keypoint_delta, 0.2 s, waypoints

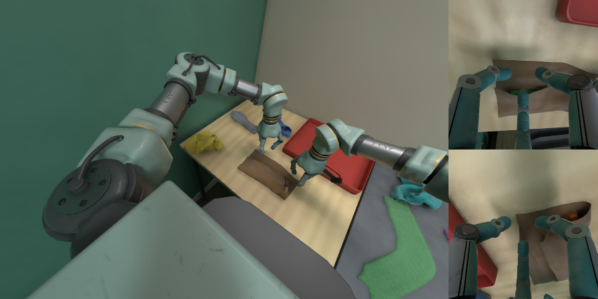R 309 542 300, 1 100 -1, -100 1 -1, 40, tips 0 -28 147, 24 14 146, -24 14 147. L 191 522 445, 10 99 -6, 99 -11 -12, 39, tips 0 28 147, 24 -14 146, -24 -14 146. Base. Camera 590, 0 77 64, 100 0 0

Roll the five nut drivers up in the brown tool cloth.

R500501500504501498495501500t500500500i500500500m500500500 L497503501496500512504498490t500500500i500500500m500500500 B500500500
